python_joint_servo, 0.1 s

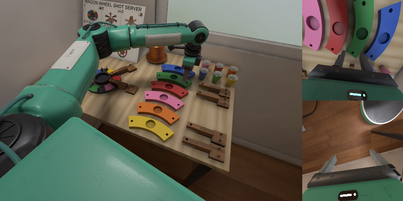R joints 30 117 -29 131 -70 78 -154, 337 -470 968, 0 0 -100, 0 100 0, 110. L joints 87 33 -87 85 88 -90 -29, 664 170 866, 0 -1 -100, 99 16 0, 46. Torso joints 531. Base. Head 32 50. Camera 119 39 1317, 54 33 -77, 52 -85 0
right.servo_j([0.528, 2.037, -0.505, 2.294, -1.221, 1.362, -2.688])
right.gripper.move(0.110)
left.servo_j([1.516, 0.575, -1.527, 1.480, 1.529, -1.571, -0.505])
left.gripper.move(0.046)
torso.move(0.531)
base.move(0.000, 0.000, 0.000)
head.move(0.550, 0.879)

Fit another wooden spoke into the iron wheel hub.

right.servo_j([0.527, 2.036, -0.512, 2.296, -1.226, 1.356, -2.687])
left.servo_j([1.513, 0.439, -1.533, 1.383, 1.514, -1.555, -0.474])
torso.move(0.534)
